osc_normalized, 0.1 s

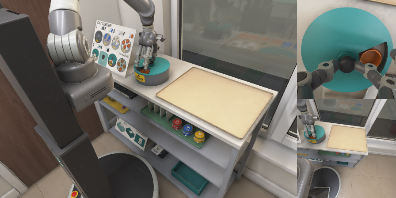R 535 53 124, 1 1 -100, -100 -6 -1, 25, tips 0 -25 175, 30 94 176, 0 23 177, -30 99 175. Base. Camera -212 -649 649, 54 56 -63, 66 -75 -9

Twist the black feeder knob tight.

[0.000, 0.000, 0.000, 0.000, 0.000, 0.000, 0.72, 0.000, -0.050, 0.016, 0.000, 0.000, 0.000, 0.000, 0.079, 0.029, 0.000, 0.000, 0.000, 0.000, 0.000, 0.000]
